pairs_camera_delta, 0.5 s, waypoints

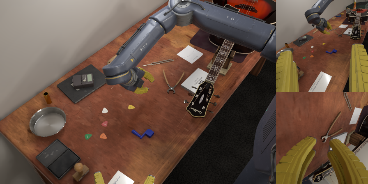R 38 -38 1168, 49 13 86, 49 -86 -15, 27. L -36 229 721, 4 -64 77, 100 7 1, 110. Camera 972, 0 -65 -76

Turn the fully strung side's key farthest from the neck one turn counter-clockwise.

R: position x=+108 y=+40 z=-15 rotation rx=+12.5 ry=+27.2 rz=+7.1 grip=-14 | L: position x=+0 y=+0 z=+0
